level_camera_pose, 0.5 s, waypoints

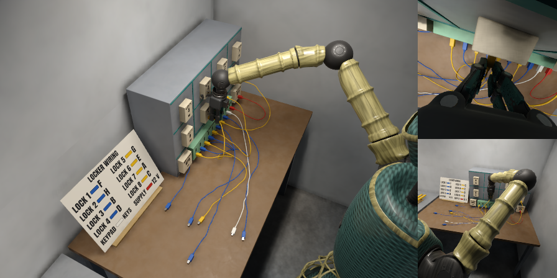R 32 1059 1210, -9 99 5, 46 0 89, 14. Base. Camera 1265, 0 71 71, 100 0 0
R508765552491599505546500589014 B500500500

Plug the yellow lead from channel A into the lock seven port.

R508765552489599505546501589032
